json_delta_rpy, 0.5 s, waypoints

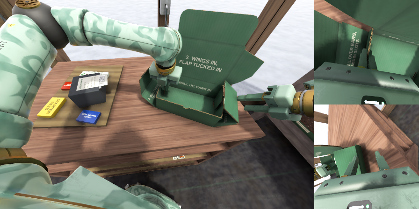R 584 -192 62, 38 58 -72, 0 -78 -63, 50. L 575 120 44, 25 1 -97, 1 -100 -1, 3. Base. Camera 236 26 373, 56 22 -79, 37 -93 0

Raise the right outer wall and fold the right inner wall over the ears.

{"right": {"position": {"x": 0.1, "y": 53.9, "z": 25.0}, "rotation": {"roll": 5.0, "pitch": 0.7, "yaw": 0.5}}, "left": {"position": {"x": 0.0, "y": -1.0, "z": -5.1}, "rotation": {"roll": 0.1, "pitch": 0.8, "yaw": -1.1}, "grip": 0.00}, "base": {"forward": -0.1, "left": 0.4, "turn_left": 0.1}}
